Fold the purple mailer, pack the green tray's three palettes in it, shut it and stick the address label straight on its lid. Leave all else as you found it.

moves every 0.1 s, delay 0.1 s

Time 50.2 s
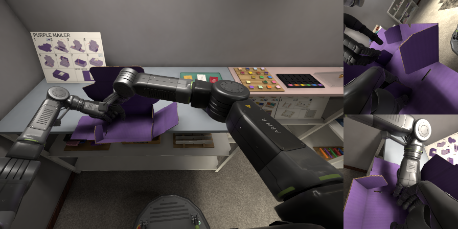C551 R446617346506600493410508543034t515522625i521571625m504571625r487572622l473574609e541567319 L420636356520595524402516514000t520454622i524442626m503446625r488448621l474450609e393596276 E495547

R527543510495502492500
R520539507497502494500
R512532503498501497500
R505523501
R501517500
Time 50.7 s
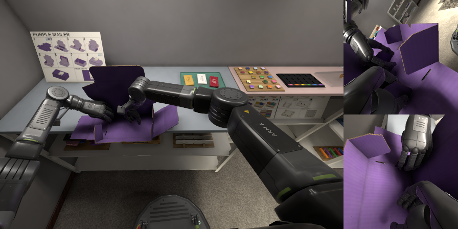C551 R457635350516598485413521545035t515522625i521572625m504572625r487573622l473575609e542573317 L420636356520595524402517514000t520454622i524442626m503446625r488448621l474450609e393596276 E495547

R501513500
R503513501500501499500 L501513498
R506512503i500504502m500504502 L503514501497501501500
R508512505499502498500i500506502m500506502 L505513505497502501500
R510512508i500507502m500507503 L506513509498503501500
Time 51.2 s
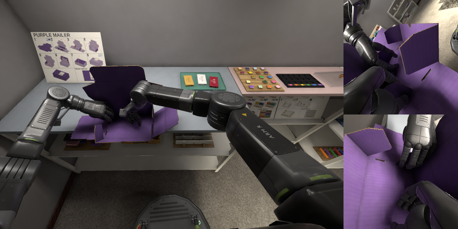C551 R456636351514598487413518546031t515522625i521568624m504568624r487572622l473575609e542574318 L420636357520595524403517515000t520454622i524442626m503446625r488448621l474450609e394596279 E495547

R511512510499502497500i500508502m500508503 L507513511
R511512510499502497500i500509502 L507513511
R509512508m499509503 L506507509498496502500
Ri499510502m499509503 L505501506498491502500t499483493i497514495m501506498l498500500
Rm499510503 L504494505498486502500t499494498i498505498m500502499r500501500l499500500
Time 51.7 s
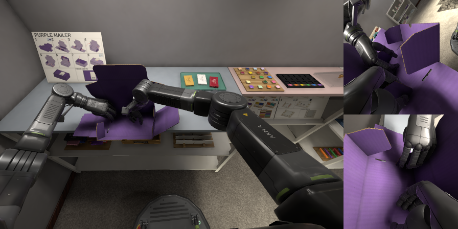C551 R457636354513598487414518548031t515522625i522568625m505569624r487573622l473575609e543575318 L422636360519595523403516515000t520454622i524442626m503447625r488449620l475451609e396595282 E495547

Ri499511502m499511503 L503487504499485502500t500501500i500500499m500500499r500499500l499499500
Ri499512502 L502486504500488502500t500502500i500499500m500499499r500499500l500499500
Ri499513502m499512503 L499489504t500502500i501499500m500499499r500498499l501498500
Ri499513502 L498491504500497501500t500501499i501498500m500498500r500498499
Ri499514502m499512504 L497492504500499501500t500500499i500498500m500498500l501498500
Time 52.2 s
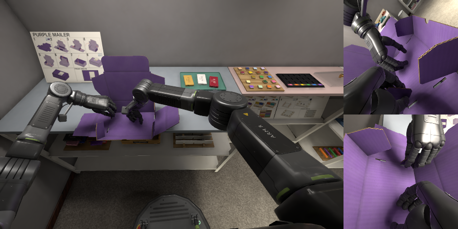C551 R457636353513598487414518547032t515522625i521569625m504570624r487573622l473575609e543574318 L423631361512596525401513497001t520459623i524441626m503444625r488446621l473447610e393596277 E495547

L498493504t498506500i499495499m500494500r500494500l499491500
Ri499514502m500512504 L498494505499500501500t497505500i498498499m500497500r500494500l500493499
Ri500515502m500513504 L498493506499500502500t496512501i498496499m500493500r500490501l500490499
L498492507t497507501i498499500m501497500r500495501l500494499
Ri500515501 L498491508t498506501i498497500m501495500r500495501l499494500
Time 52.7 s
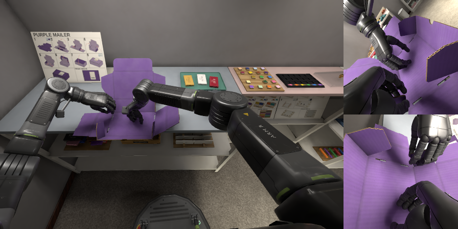C551 R458636353513598487414518548033t515522625i521570625m504571625r487573622l473575609e543574318 L421627363509596525401511496016t517468623i523436625m503438625r488437621l473436609e393593280 E495547

L497491509500500501500l499497500
Ri500516501 L498493508
Rm499514504
hold
Ri499516501
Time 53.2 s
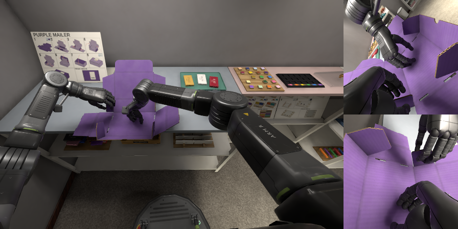C551 R458636353513598487414518548034t515522625i521571625m504571625r487573622l473575609e543574318 L420624366508597525401510496022t516472624i521434625m504434625r488433622l472431609e394591282 E495547

Ri500517501
hold
Ri500517501m499515504
L500501503
Ri500518501 L500502503
L500502503
Rm499515504
hold
Rm499516504
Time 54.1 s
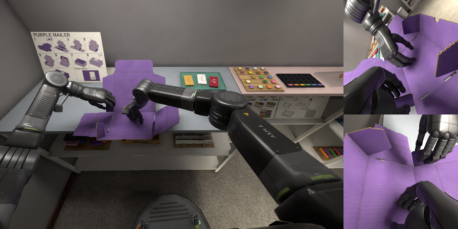C551 R458636353513598487414518548034t515522625i521571625m504571625r487573622l473575609e543574318 L420624366508597525401510496022t516472624i521434625m504434625r488433622l472431609e394591283 E495547

Ri500518501 Lt499499500i500502500m500501500r500502500l500502500
Ri500519501 L500499504500499501500t500497500m499500500
L500498506500499502500t500499500i500501500m500501500
L501498506t500499500i500501500m500500501r500503500l500503500
Lt501488497i500506498m500503499
Rm498516504 Lt500498500i500503500m500503500
Ri501519500 Lt501492498i500504499m500503499
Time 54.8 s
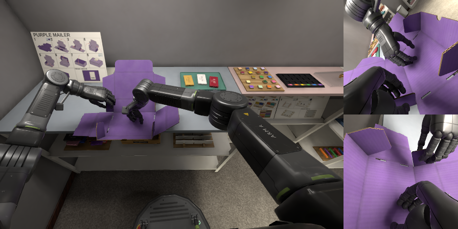C551 R458636353513598487414518548034t515522625i521571625m504572625r487573622l473575609e543574318 L420624368507597525400508495017t515468624i521437625m504435625r488437622l472435609e395590284 E495547

Rm498517504 Lt499505502i500498501m500500501
Ri501520500 Lt500499500i500501500r500503500l500503500
Ri501518501 L501501502t501491497i500505499m500503499r500504500l500504500
Ri501517501 Lt500499501i500502501m500504500r500504500
Ri501516501 Lt499500501i500502501m500505500r500505500l500505500
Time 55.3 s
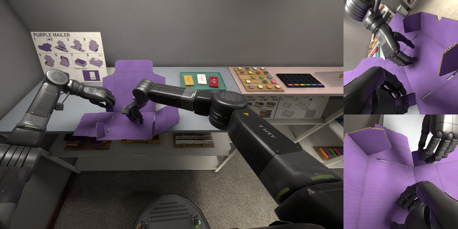C551 R458636353513598487414518548036t515522625i521574625m504572625r487573622l473575609e543574318 L420624368507597525400508495009t516463623i521440625m504437625r488440622l472438609e395590284 E495547

Li500502501r500505500l500505500
Ri500515501 Lt499498501i500505500m500505500r500505500l500505500
Li500506500m500505500r500505500l501505500
Ri500514502m499517504 Lt500501500i500506500m500505500r500500499
Lm500505500r500500499
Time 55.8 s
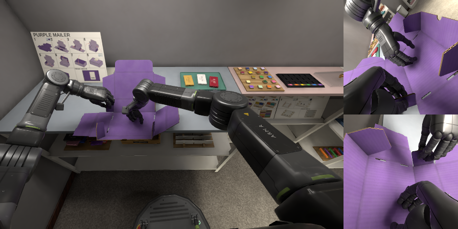C551 R458636353513598487414518548036t515522625i521574625m504572625r487573622l473575609e543574318 L420624368507597525400508495002t515463625i521446626m504445625r488445623l472446609e395590284 E495547

Ri500513502 Lt502487496i499505498m500502499r500503498l500503500
R504515502498501497500i500513501 Lt503474490i499510494m500504497r500503499
Rm500515503 Lt505465484i499515492m501505496r500504499
Ri500513500 Lt504468485i499516492m501507496r501505498
R504515501 Li500517492m501509496
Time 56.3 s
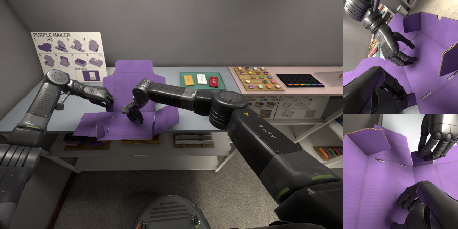C551 R458635354513598487414518548036t515522625i521573626m504573626r487573622l473575609e543574318 L420624368507597525400508495000t514460624i520448625m504446625r487445622l472449609e395590284 E495547

L501500501t505471486i502518492r501507497
Ri499512501 Lm500509495
Ri499512501 L501500501
hold
hold
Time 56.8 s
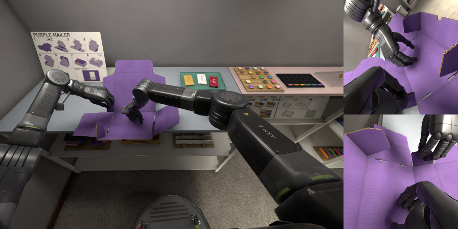C551 R458635354513598487414518548036t515522625i522573626m504573625r487573622l473575609e543574318 L420624368507597525400508495000t515460624i521448625m503447625r487445622l472449609e395590284 E495547

L500503495499500499500e495501493
L500505488500500497500e491505486
Ri498511501 L499510482500500496500
Rm500515504 L499514479499499495500
L499518480498499495500
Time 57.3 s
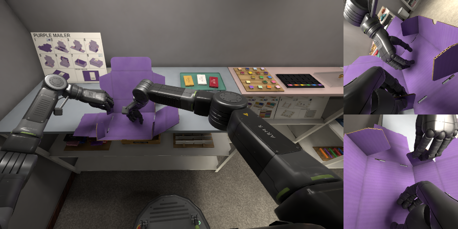C551 R457636354513598487414518548036t515522625i521573626m504573625r487573622l473575609e543574318 L420626363511596527401513496000t513460624i521449625m503447624r487446621l469449609e391593278 E495547

L499520483497500496500t506470485i498516492m501507497l506503499
Ri499510500 L499518488496500497500t507469485l511504498
Ri499509500m500514503 Lt507468484i498515493r501504498l508503499
hold
Ri499507501 Ll508502499
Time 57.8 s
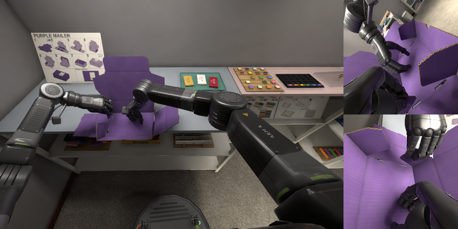C551 R457636354513598487414518548037t515522625i521575625m504573625r487573622l473575609e542574318 L420627359515594530402517497000t512460624i524449625m503447625r487446621l463447609e389596273 E495547

Ri500507501
L498517496493501501500t507470485i495513493r501503499
Ri500506501 L498522496493505501500t506471486i495512494m501506497l509502500
L498528496493509501500t506472487l510502500
Ri500505502 L497529499495510500500t508474488l508504499
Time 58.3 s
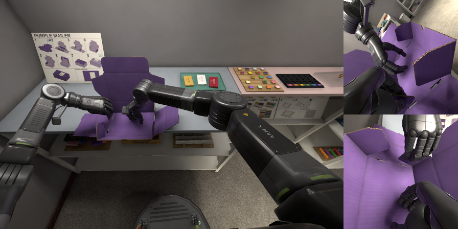C551 R457636354513598487414518548037t515522625i521575625m504573625r487573622l473575609e542574318 L420631358516595527401516501000t511459623i518447625m504446625r488445621l467444610e390596274 E495547

R503509501i500502501m500504502 L497525503497510500500t506477490i501516493l501503499
R503500500i501498500m500502501 L497524504497510501500i501518492m501508496l496502500
R503487498498501498500t500501500m500499500r500499500l499499500 L498526503497509502500i502516494m501507497l502503499
R503471494500504500500i500495500m500497500l499499500e513481507 Ll504503499
R502462484504509504500t500502500i500499500m500498499 Ll504503499
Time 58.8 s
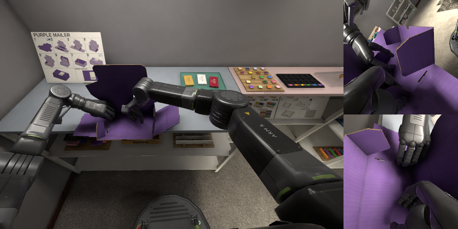C551 R459631352514598486415519550036t515523625i521573626m504574626r487572622l473574609e545571318 L420636357521595522403517518000t516455622i520443627m504445625r488446621l471447609e395595279 E495547

R502470470508517508500t500506499i500497499m500498499r500499500 Lt502480491l502502500
R502481458510522512500t500501500i500498500m500497500r500499500l500499500
R503487453511525514500i500498500
R502488452511526515500t500499500i500501500m499500500r500499500l500499500
R501490452511527516500t500499500i500499500m500499500l500499500
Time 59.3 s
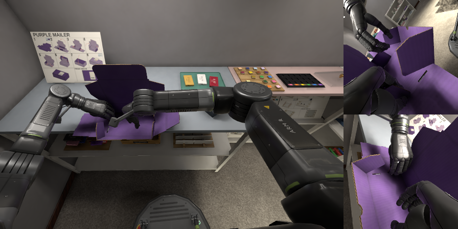C551 R459620336495600500434497575030t515525625i521570626m504570626r488571622l473573609e556568320 L420636357520595522403516518000t516455623i520444626m504445625r488446621l471447610e395595280 E495547

R501495457512527516500i500498500m500499500r500499500l500499500
R500504466512527515500i500498500r500499500l500499500
R500511477511525513500
R500514485508520511500
R500511491506513507500
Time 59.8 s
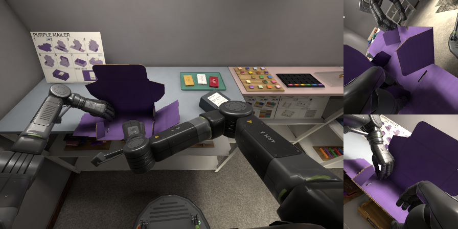C551 R459621319475592528479466592030t515524624i521569625m504569626r488570622l473572609e549585315 L420636358520595523403516518000t516455623i520443627m504445625r488446621l471447610e395595280 E495547

R500507497503506503500
Re495500499
hold
hold
hold
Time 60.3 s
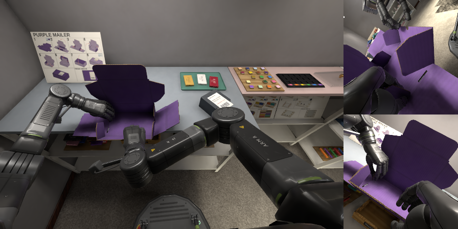C551 R459623319474591532485463592030t515524624i521569625m504569626r488569622l473572609e547587314 L420636358520595523403516518000t516455623i520443627m504445625r488446621l471447610e395595280 E495547

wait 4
Re501507496
Re504521489
Re506534482
Re506539477
Re504538474
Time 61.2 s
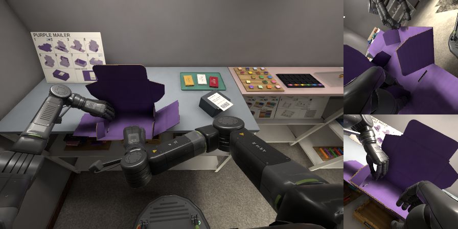C551 R459623319474591532484463592030t515524624i521569625m504569626r488569622l473572609e549598308 L420636358520595523403516518000t516455623i520443627m504445625r488446621l471447610e395595280 E495547

Re502536472
Re500535470
Re498534468
Re496530467
R500500502e497520476
